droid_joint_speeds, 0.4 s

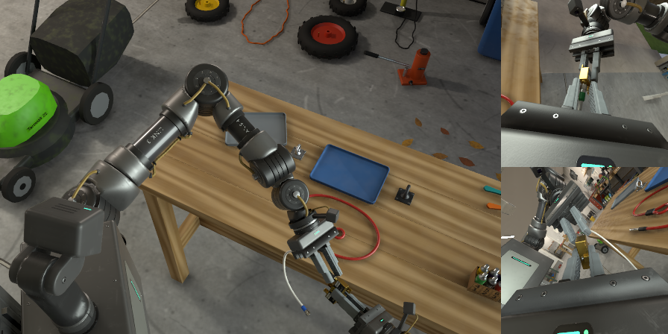R joints 73 16 -76 53 -58 69 -113, 562 6 969, -42 91 0, 70 32 -64, 16. L joints 107 36 -120 112 -11 3 -73, 558 46 993, 25 -79 -56, -90 -41 17, 20. Torso joints 674. Camera 249 -362 2046, 17 58 -80, 96 -29 -1

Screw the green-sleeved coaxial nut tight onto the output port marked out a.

[0.00, 0.01, 0.02, 0.01, -0.01, -0.01, 0.00, 1.00, -0.80, 0.00, 0.53, -0.88, 0.38, 1.55, 1.49, 0.82, -0.003]
